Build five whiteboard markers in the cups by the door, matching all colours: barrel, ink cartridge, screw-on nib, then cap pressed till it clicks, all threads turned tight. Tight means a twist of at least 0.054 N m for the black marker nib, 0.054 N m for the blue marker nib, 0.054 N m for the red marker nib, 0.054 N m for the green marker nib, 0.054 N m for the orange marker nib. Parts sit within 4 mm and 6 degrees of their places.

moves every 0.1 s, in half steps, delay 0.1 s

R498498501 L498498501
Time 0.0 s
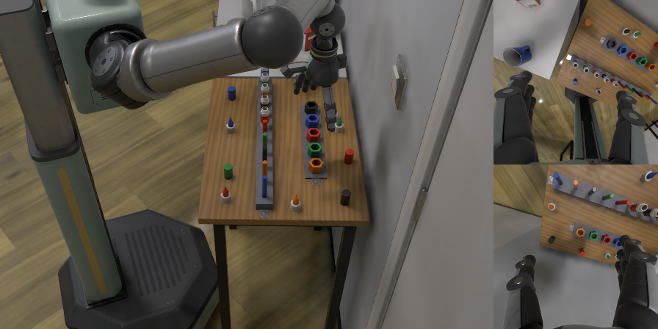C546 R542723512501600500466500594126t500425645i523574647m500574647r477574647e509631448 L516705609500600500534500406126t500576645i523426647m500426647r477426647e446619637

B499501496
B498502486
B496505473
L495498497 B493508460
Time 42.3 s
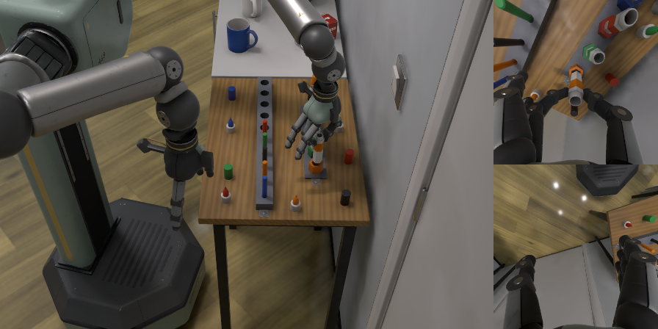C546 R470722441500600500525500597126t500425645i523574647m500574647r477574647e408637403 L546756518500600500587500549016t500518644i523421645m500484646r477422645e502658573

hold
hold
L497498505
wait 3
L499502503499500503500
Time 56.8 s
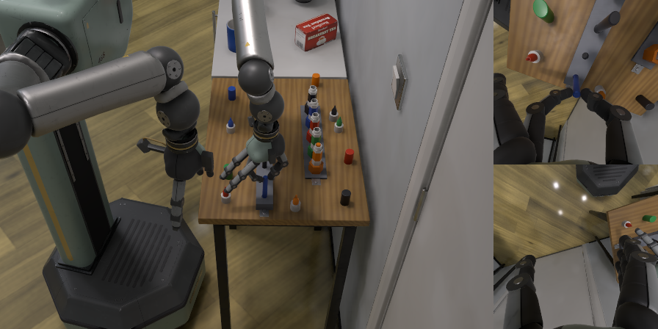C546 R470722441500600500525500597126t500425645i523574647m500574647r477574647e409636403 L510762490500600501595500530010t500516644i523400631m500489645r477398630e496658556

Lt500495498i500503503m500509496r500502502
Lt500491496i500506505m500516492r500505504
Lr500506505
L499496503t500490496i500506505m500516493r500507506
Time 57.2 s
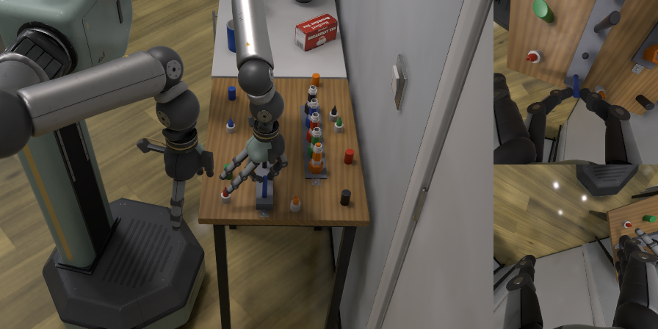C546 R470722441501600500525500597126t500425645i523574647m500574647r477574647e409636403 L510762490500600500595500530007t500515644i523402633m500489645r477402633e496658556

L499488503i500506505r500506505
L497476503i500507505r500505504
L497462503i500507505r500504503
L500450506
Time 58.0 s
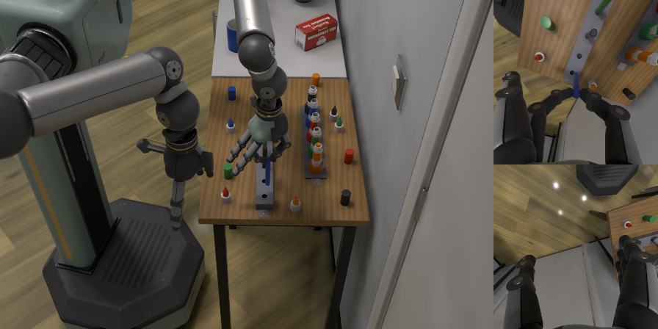C546 R470722441501600500525500597126t500425645i523574647m500574647r477574647e409636403 L513745496500600500595500530007t500514644i523413641m500490645r477411640e497646567

L542464591500502500500
L543472593
L543482593501502502500
L544486595
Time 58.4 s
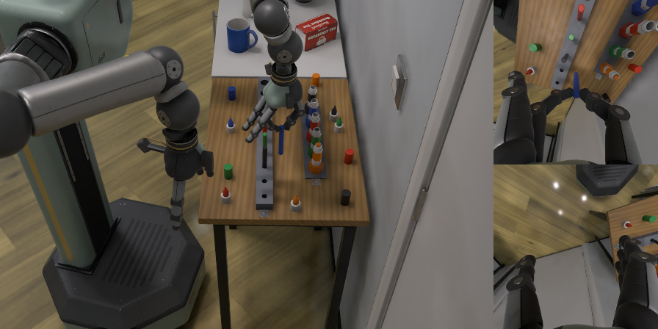C546 R470722442500600500525500597126t500425645i523574647m500574647r477574647e408637403 L523737516500600500596500529007t500514644i523415643m500490645r477411640e499641585

L544488595500502500500
L544490595e495488563
L545492595500502500500
L545494595502502499500
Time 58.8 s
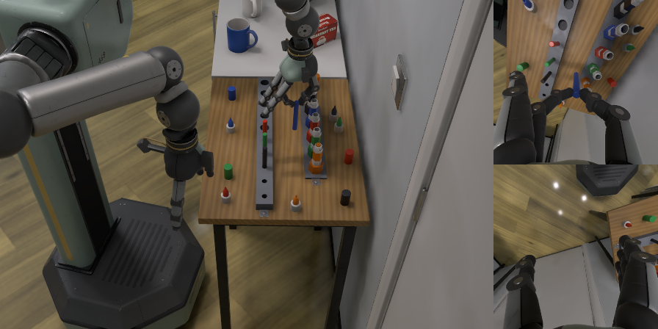C546 R470722441501600500525500597126t500425645i523574647m500574647r477574647e408637403 L533736536500600500596500527007t500514644i523416643m500490645r477411640e498639600

L544498597
L543498593500502500500
L536498579
L525498557
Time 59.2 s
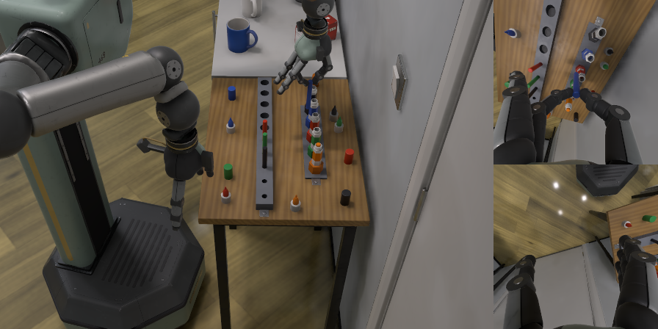C546 R470722441501600500525500597126t500425645i523574647m500574647r477574647e408637403 L542735554500600500597500526007t500514644i523416643m500490645r477411640e497639609

L514498537
L507498517
L502498508
hold
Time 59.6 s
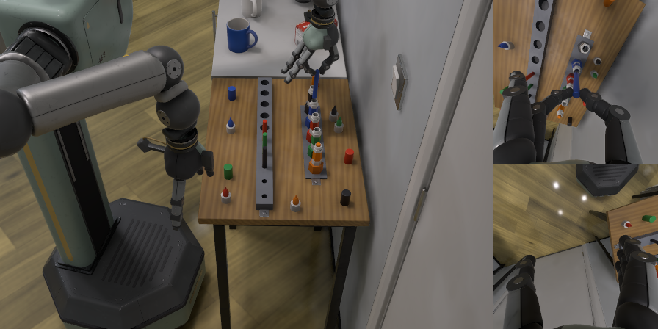C546 R470722442501600500525500597126t500425645i523574647m500574647r477574647e408637403 L546735563500600500597500526007t500514644i523416643m500490645r477411640e496640614

hold
hold
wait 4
L498500501
L498502501502500499500
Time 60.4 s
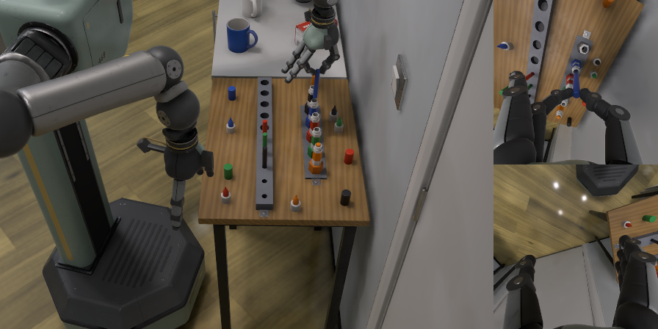C546 R470722442500600500525500597126t500425645i523574647m500574647r477574647e408637403 L546735563500600500597500526007t500514644i523416643m500490645r477411640e496640614

L498506501
L498508501503500501500
L499510503
L499510503
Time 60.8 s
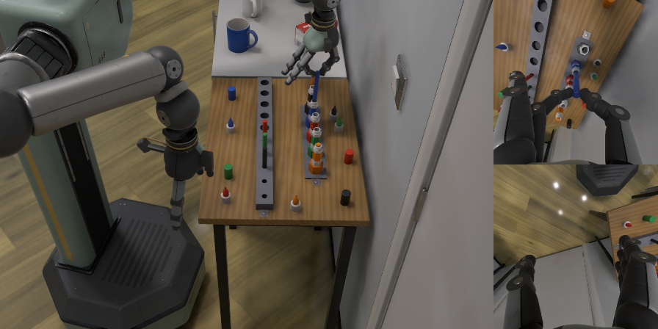C546 R470722442500600500525500597126t500425645i523574647m500574647r477574647e408637403 L546737563499600502597500526007t500514644i523416643m500490645r477411640e497640612

L497510503
L496508501
L496506501
hold
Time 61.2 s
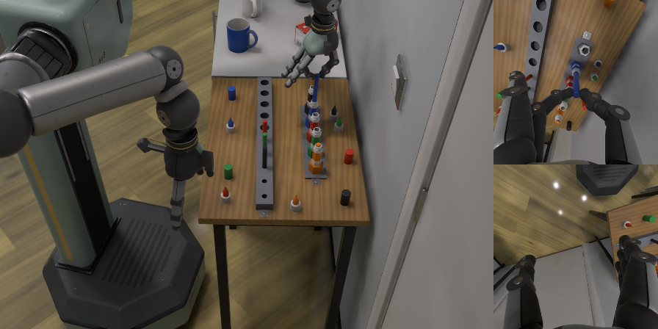C546 R470722442500600500525500597126t500425645i523574647m500574647r477574647e408637403 L546739563499600502597500526007t500514644i523416643m500490645r477411640e497642612

hold
hold
L499512503
L499530503e506512494
L498548501e511528494
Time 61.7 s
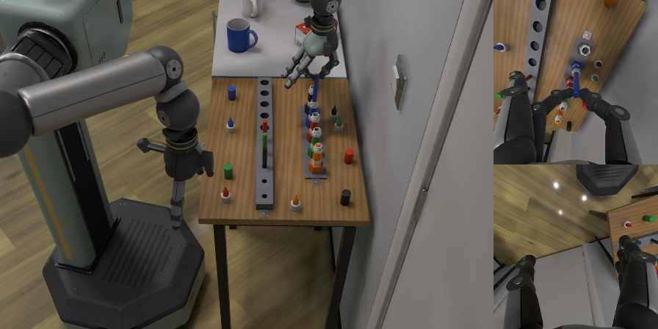C546 R470722442501600500525500597126t500425645i523574647m500574647r477574647e408637403 L546740563499600502597500526007t500514644i523416643m500490645r477411640e498642612

L497558499e516548499
L498560501
L499552503
L499536503
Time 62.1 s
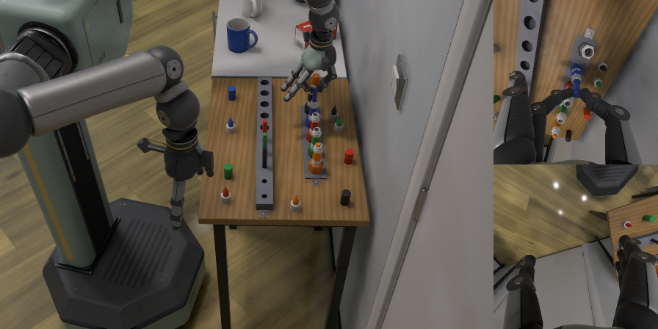C546 R470722442500600500525500597126t500425645i523574647m500574647r477574647e408636403 L546754563499600502597500526007t500514644i523416643m500490645r477411640e501652612

L498520501
hold
L498502501
hold
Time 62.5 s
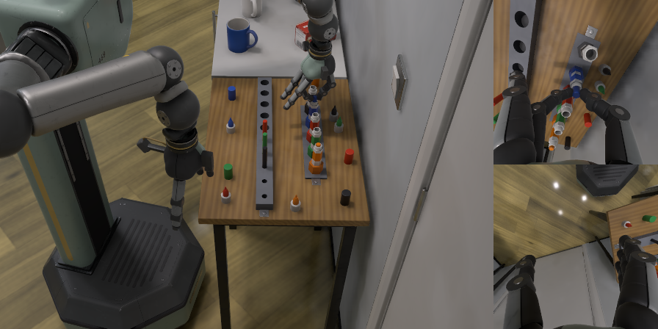C546 R470722442501600500525500597126t500425645i523574647m500574647r477574647e408637403 L546758563499600502597500526007t500514644i523416643m500490645r477411640e501653611

hold
Lt500493498i500497498m500512495
L498496501t500498499i500499499m500504498
L498494501t500501500i500499500m500499500
hold
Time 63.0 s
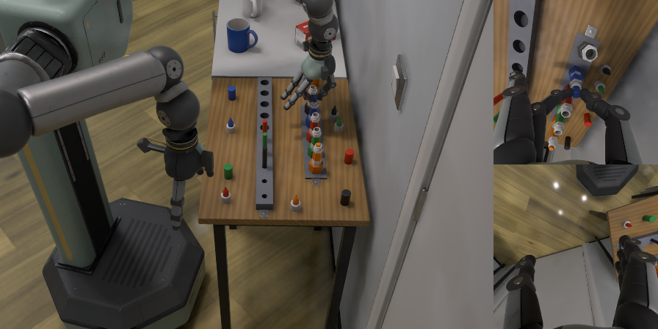C546 R470722442500600500525500597126t500425645i523574647m500574647r477574647e408637403 L546758563499600502597500526008t500515644i523417644m500489645r477411640e501653611

L497496503t500501500i500498499m500499500
L496494501t500501500
L491478499t500503500i500496498m500496500r500498498
L480464492t500508500i500492495m500492500r500494496
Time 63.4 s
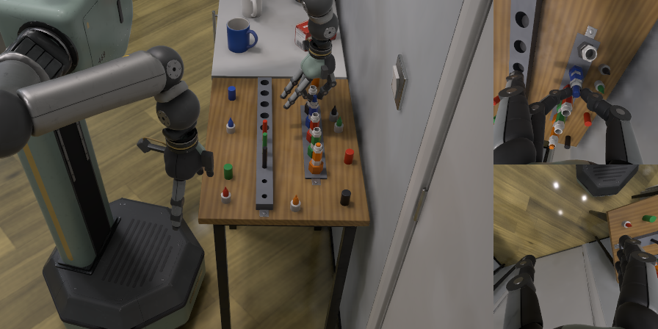C546 R470722442500600500525500597126t500425645i523574647m500574647r477574647e408637403 L546757563499600502597500526011t500517644i523415643m500487646r477411640e501652612

L457464478497502499500t500511500i500493496m500488500
L433474463t500508501i500489492m500490501r500488491
L416484454t500505500i500493495r500491493
L407492448i500492494r500493494
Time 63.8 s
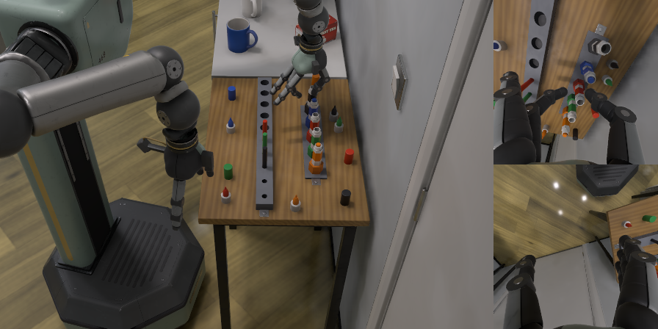C546 R470722442500600500525500597126t500425645i523574647m500574647r477574647e408637403 L535751557500600501597500525031t500525645i523407637m500477646r477405635e499649614

L407502446i500493494r500496496e504496480
L407510448t500501500r500496496e507500475
L426520459498500501500r500496496e508510474
L450526474i500496496r500496496
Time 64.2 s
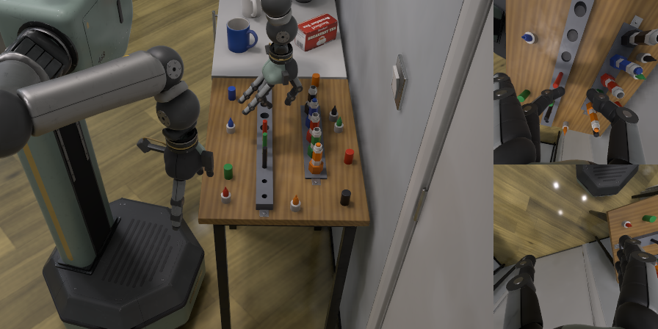C546 R470722441500600500525500597126t500425645i523574647m500574647r477574647e409637403 L516752545500600501597500525034t500527645i523401633m500475647r477402633e500649610

L472524486
L488516495
L496506501
hold
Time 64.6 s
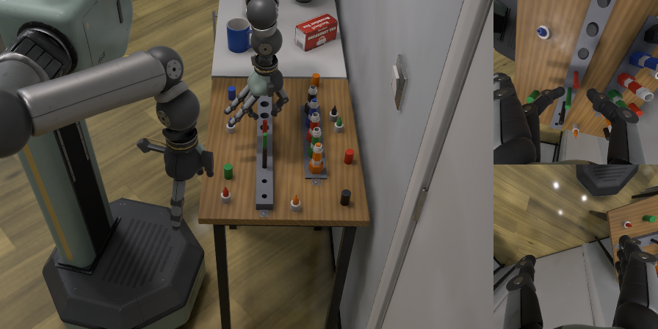C546 R470722441500600500525500597126t500425645i523574647m500574647r477574647e409637403 L511756542500600500597500525034t500527645i523401633m500475647r477403634e501651608

Lr500496497
hold
hold
Lr500496496
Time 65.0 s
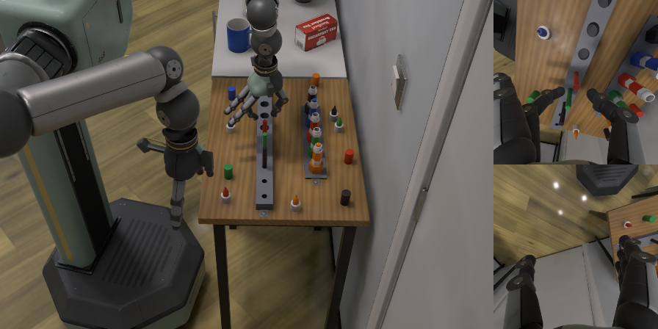C546 R470722441501600500525500597126t500425645i523574647m500574647r477574647e408637403 L511756542500600500597500525034t500527645i523401633m500475647r477401632e501651608

hold
Lr500496497
hold
hold
L498508501t500497500m500504500r500499499
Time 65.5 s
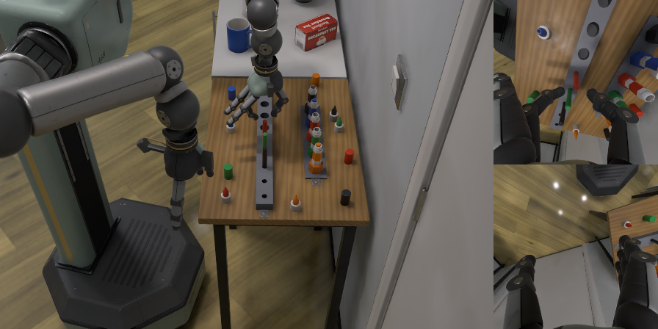C546 R470722441500600500525500597126t500425645i523574647m500574647r477574647e408637403 L511756542500600500597500525034t500527645i523401633m500475647r477398629e501651608

L500518500t500494500m500507500
L501522502t500490500m500510500
L499520503t500489500m500511500
L497516503t500499500i500496497m500503499
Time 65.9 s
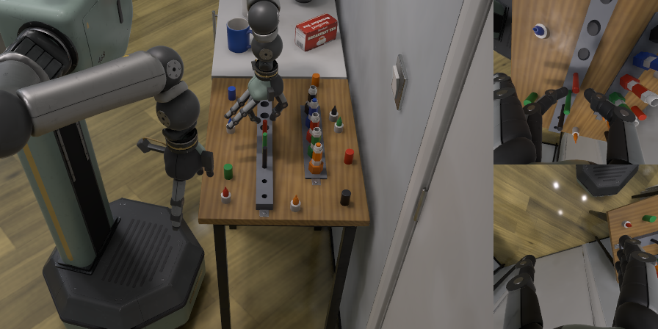C546 R470722441500600500525500597126t500425645i523574647m500574647r477574647e408637403 L511761542500600500597500525018t500519645i523401633m500484647r477398629e502654607

L499512503t500495498i500498498m500509497r500502502
Lt500499500i500496497m500502500r500500499
L498500501t500496501m500503501
Lt500501501m500498501
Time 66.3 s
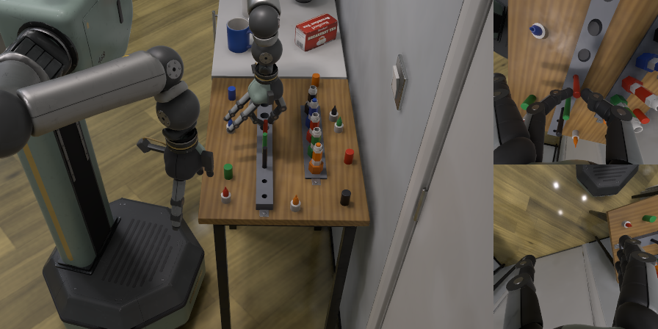C546 R470722441500600500525500597126t500425645i523574647m500574647r477574647e408637403 L511762542500600500597500525011t500517644i523398629m500488646r477400631e503655607

Lt500497499i500501501m500505498r500499499
Lt500493496i500504503m500512494r500501501
Lt500488495i500507505m500518492r500504503
L499496503i500507506r500506504
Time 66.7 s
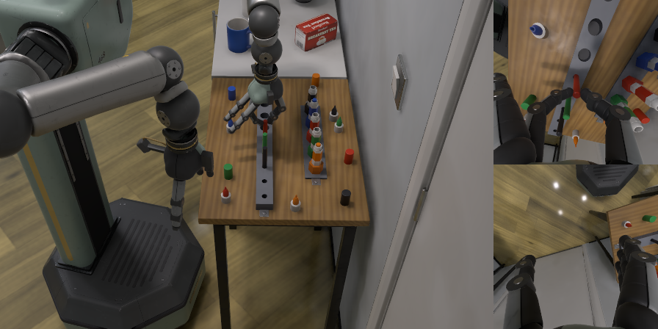C546 R470722441500600500525500597126t500425645i523574647m500574647r477574647e408637403 L511762542500600500597500525007t500515644i523402633m500490645r477403634e503655607

L499486503i500506505r500506505
L499474503i500507505r500507505
L499460503r500507504
L501446502r500506504
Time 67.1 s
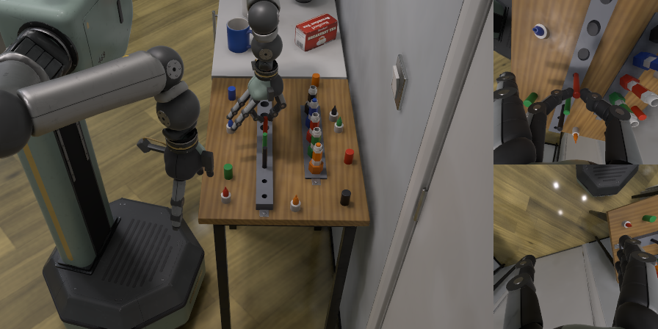C546 R470722441500600500525500597126t500425645i523574647m500574647r477574647e408637403 L511757543500600500597500525007t500515644i523410639m500490645r477411640e502652608

L516424503500502500500i500505503r500504502e485454507
L536410507500506500500i500506503r500505503e482446508
L563420511500506500500r500503502e485458505
L585442516500504500500i500504502r500504502e492476490
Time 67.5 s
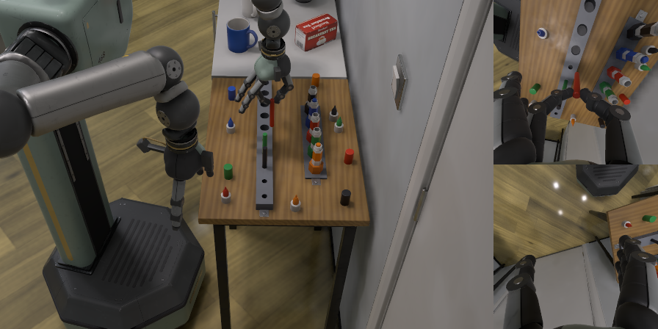C546 R470722441501600500525500597126t500425645i523574647m500574647r477574647e408637403 L519741544500600500598500522007t500515644i523416642m500490645r477416643e498642610

L600464518500504500500i500505502r500502501e499488477
L603480519500506500500e504496467
L585490516
L563494511499502498500
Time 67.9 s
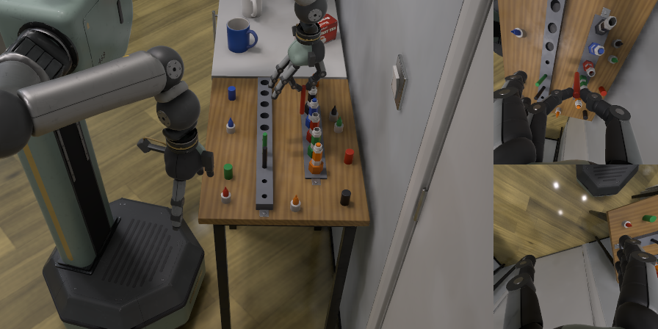C546 R470722441500600500525500597126t500425645i523574647m500574647r477574647e408637403 L540735547499600500598501519007t500515644i523421644m500490645r477418644e498641605

L539498509501502497500
L518498505
L508500504
L501500502i500501501r500501500
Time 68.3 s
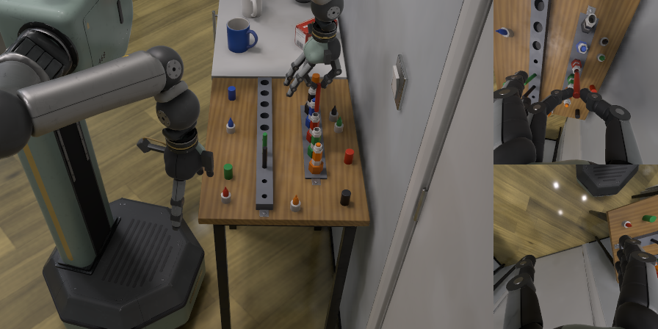C546 R470722441501600500525500597126t500425645i523574647m500574647r477574647e408637403 L546735548500600500598500518007t500515644i523421644m500490645r477418644e499641602

hold
hold
Lr500502501
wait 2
L499500503499500503500
L497504505497500505500
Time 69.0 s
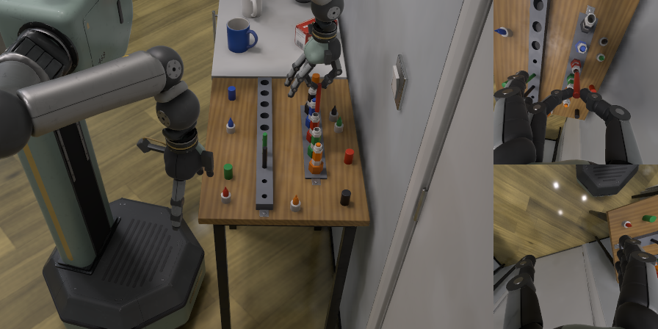C546 R470722441500600500525500597126t500425645i523574647m500574647r477574647e408637403 L546735548500600500598500518007t500515644i523422645m500490645r477421645e499642602

L498508507
L497510505
L497510503
L496510501
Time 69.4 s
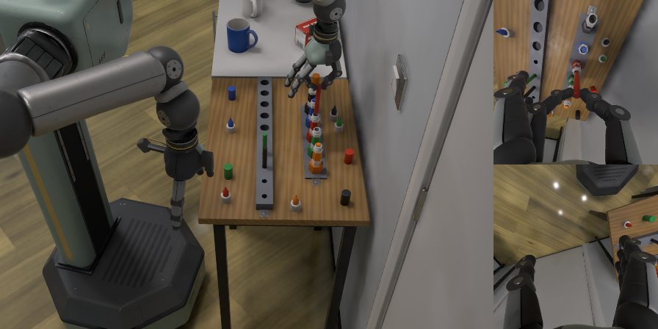C546 R470722442500600500525500597126t500425645i523574647m500574647r477574647e408637403 L546737549498600499598502518007t500515644i523422645m500490645r477421645e500643603

L498508501
L498506501
L499504503
hold
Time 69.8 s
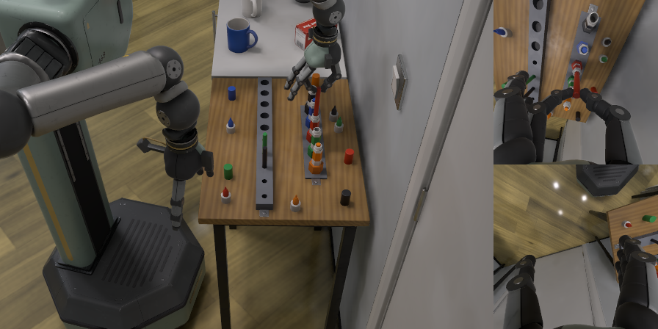C546 R470722441500600500525500597126t500425645i523574647m500574647r477574647e408637403 L546739548498600499598502518007t500515644i523422645m500490645r477421645e500644602

hold
hold
L498512501
L498530501
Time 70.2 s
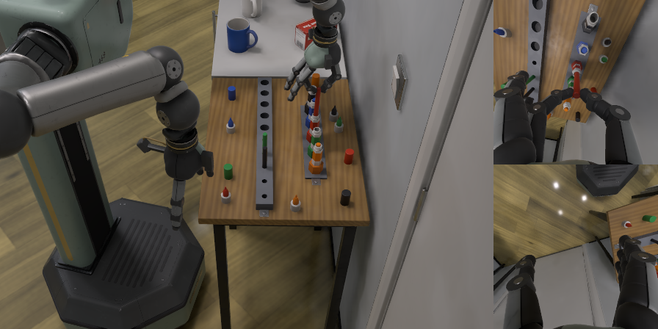C546 R470722441501600500525500597126t500425645i523574647m500574647r477574647e408637403 L546740548498600499598502518007t500515644i523422645m500490645r477421645e500645602

L496550501
L499558503
L499560503
L498552501
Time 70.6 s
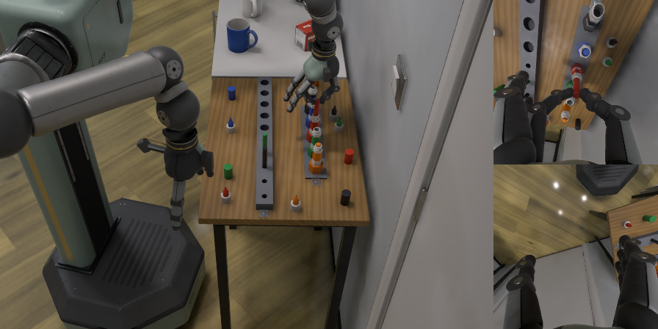C546 R470722441500600500525500597126t500425645i523574647m500574647r477574647e408637403 L546752548498600500598502518007t500515644i523422645m500490645r477421645e502652602

L497536503
L499520503
L499510503
L498502501
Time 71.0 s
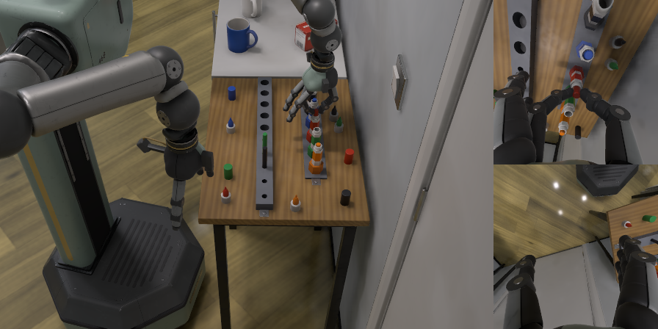C546 R470722442500600500525500597126t500425645i523574647m500574647r477574647e408637403 L546758549498600500598502518007t500515644i523422645m500490645r477421645e503655601

hold
hold
Lt500492497m500512495r500501500
L499496503t500497499m500504498
L499494503t500501500m500499500r500499500
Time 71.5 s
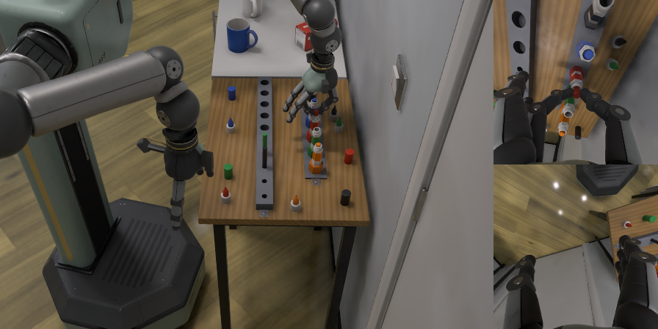C546 R470722441500600500525500597126t500425645i523574647m500574647r477574647e408637403 L546758548498600499598502518007t500515644i523422645m500490646r477422645e503655601

Lr500499500
L496496501t500501500
L496494501t500501500m500500499
L493478498t500503500m500498500
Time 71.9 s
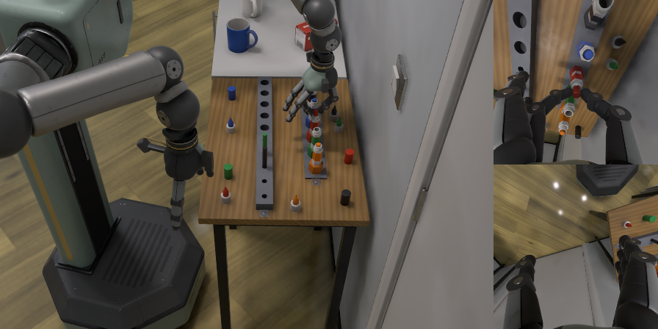C546 R470722441500600500525500597126t500425645i523574647m500574647r477574647e408637403 L546757548498600499598502518011t500516644i523422645m500488646r477421645e503655602

L483464493t500508500i500492496m500491500r500492496
L458464480t500512501i500486492m500487501r500487492e494474500
L433474467t500509501i500483489r500483489
L415484458501500497500i500484489r500485489
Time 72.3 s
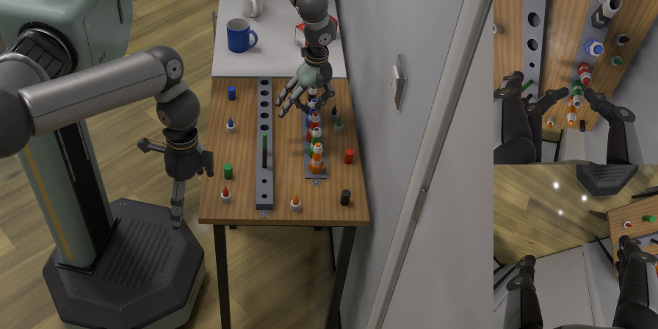C546 R470722442500600500525500597126t500425645i523574647m500574647r477574647e408637403 L537751544498600499598502518030t500525645i523411639m500478646r477410639e502650603

L409492452t500502500i500488491r500488491
L407502452i500492494
L409512452500498500500r500496496
L429520462i500498498r500498498
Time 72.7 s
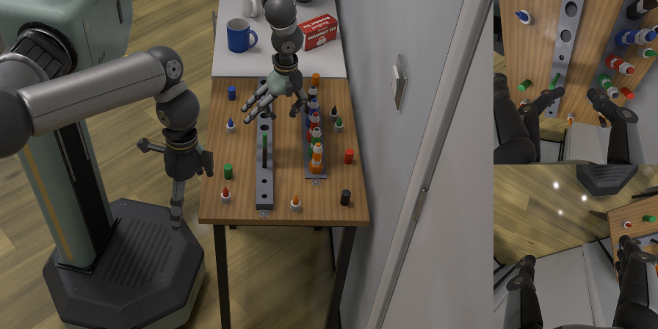C546 R470722441500600500525500597126t500425645i523574647m500574647r477574647e408637403 L520751535500600500598500518034t500527645i523399631m500475646r477399631e502649601

L450526474i500499499e505514471
L473522488500500500500
L489514497
hold
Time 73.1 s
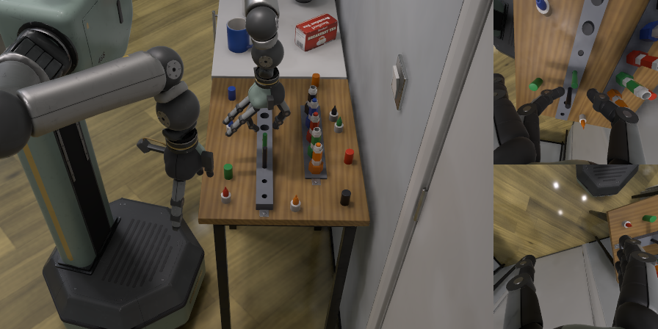C546 R470722441500600500525500597126t500425645i523574647m500574647r477574647e409637403 L511756529500600500598500519034t500527645i523398629m500475646r477398629e503652595

L499502503
hold
hold
hold
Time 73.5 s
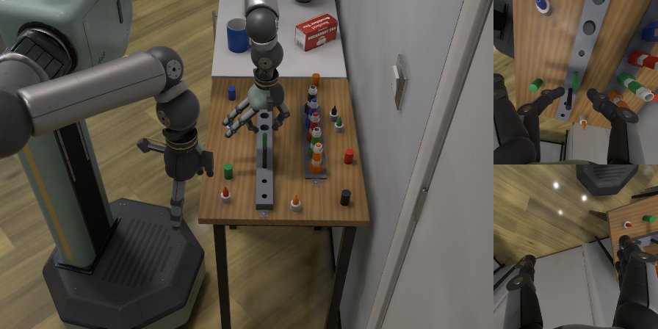C546 R470722441500600500525500597126t500425645i523574647m500574647r477574647e408637403 L511756529500600500598500519034t500527645i523398629m500475646r477398629e503652595

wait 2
L497508503t500497500m500503500
L497516503t500493500m500507500
L498520501t500490500m500510500
L498520501t500488500m500511500
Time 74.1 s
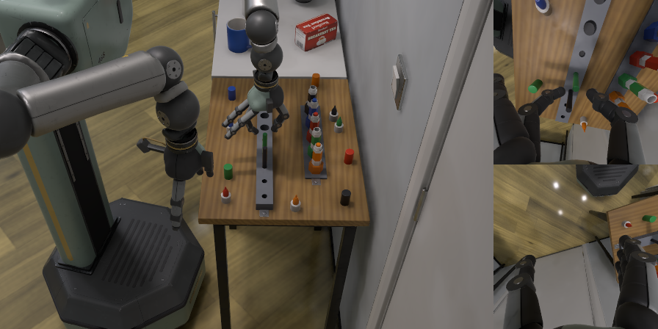C546 R470722441501600500525500597126t500425645i523574647m500574647r477574647e408637403 L511758529500600500598500519030t500525645i523398629m500477646r477398629e503653595

L499516503t500498499m500503499
L499512503t500494498i500503502m500508497r500502502
Lt500498500i500499500m500502500r500499500
Lt500496501m500503501
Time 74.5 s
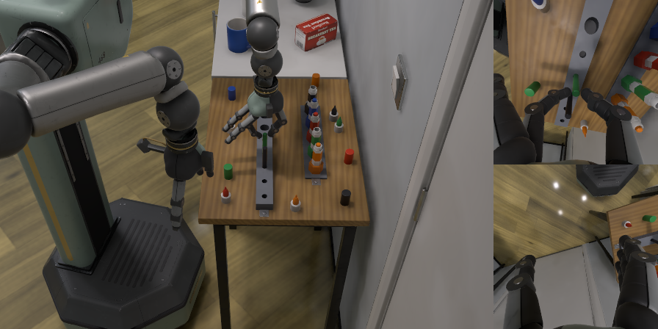C546 R470722441500600500525500597126t500425645i523574647m500574647r477574647e408637403 L510762529500600500598500519012t500517644i523399630m500487645r477398630e504656594

Lt500501501m500498501
Lt500498499i500501501m500505498r500502502
Lt500494496i500506505m500512494r500506505
Lt500488495m500518493
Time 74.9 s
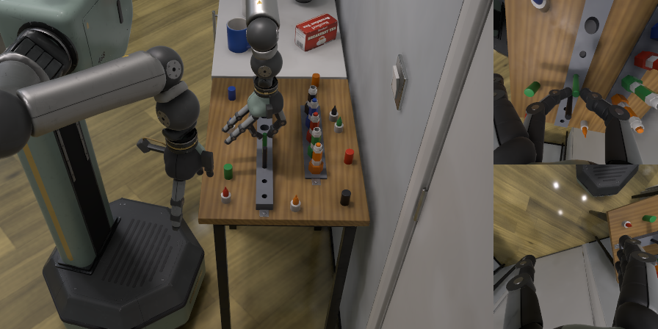C546 R470722441501600500525500597126t500425645i523574647m500574647r477574647e408637403 L511762529500600500598500519010t500515645i523398629m500488646r477398629e504656594

L499496503i500506505m500515494r500506505
L499486503i500506505r500506505
L499474503i500506505r500506505
L499460503i500507505r500507505
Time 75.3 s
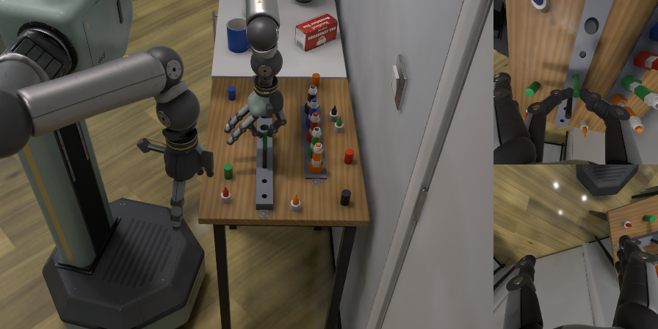C546 R470722441500600500525500597126t500425645i523574647m500574647r477574647e408637403 L511760529500600500598500519007t500514644i523405635m500489645r477405635e503654595

L501444502i500507504
L516424503500502500500i500506504e487454506
L535410505500504500500i500506504r500504502e483446506
L562420509500504500500i500507504r500504502e485458501
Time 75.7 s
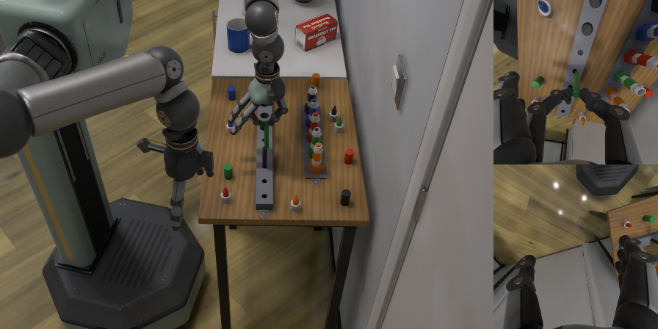C546 R470722441500600500525500597126t500425645i523574647m500574647r477574647e408637403 L512749529500600500598500518007t500514644i523412640m500489645r477411640e502648597

L583442511500504500500i500504502r500505503e491474490
L600464512500504500500i500501500m500515493r500505503e496488476
L601480513500504500500i500501500r500505502e502500466
L588490511500504500500i500503501r500503501e503506463
